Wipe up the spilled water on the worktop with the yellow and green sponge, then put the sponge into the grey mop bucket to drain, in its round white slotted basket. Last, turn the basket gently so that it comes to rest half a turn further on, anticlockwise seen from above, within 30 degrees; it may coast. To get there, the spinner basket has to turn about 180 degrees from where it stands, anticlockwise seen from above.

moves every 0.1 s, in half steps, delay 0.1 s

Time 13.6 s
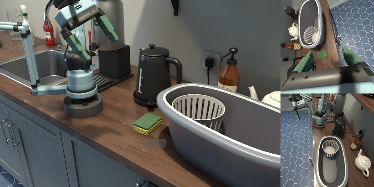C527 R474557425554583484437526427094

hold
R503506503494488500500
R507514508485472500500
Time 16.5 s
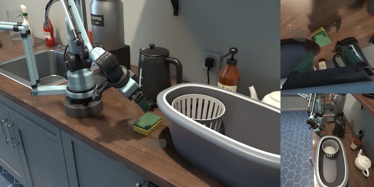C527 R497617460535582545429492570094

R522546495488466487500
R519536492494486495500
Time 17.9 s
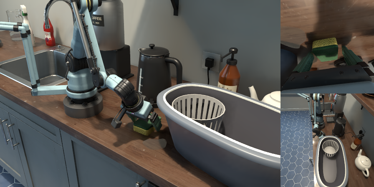C527 R504640463531584544418500558086

hold
R500498500500500500467
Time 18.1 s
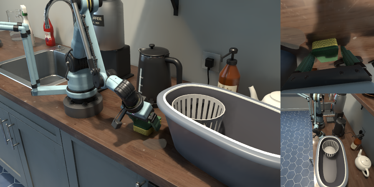C527 R504640463532584544419500558086

hold
R500500500
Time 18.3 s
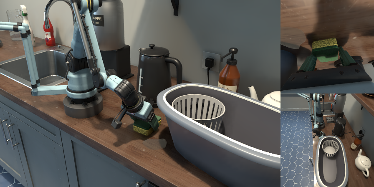C527 R504639463531584544418500558058

hold
hold
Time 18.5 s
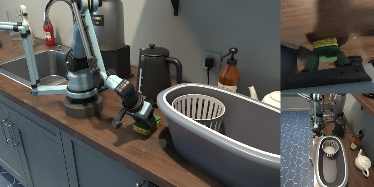C527 R504639463531584544418500558055

hold
R505486488500512500500
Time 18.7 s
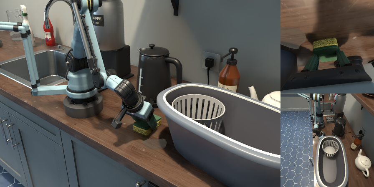C527 R504639463531584544418500558055

R509474474500526500500
R513478467500550500500
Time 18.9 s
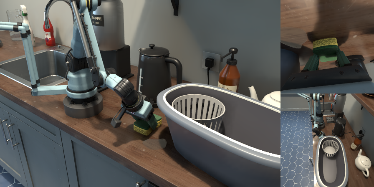C527 R505636460537584540427500568054

R515488462500570500500
R515496462500576500500
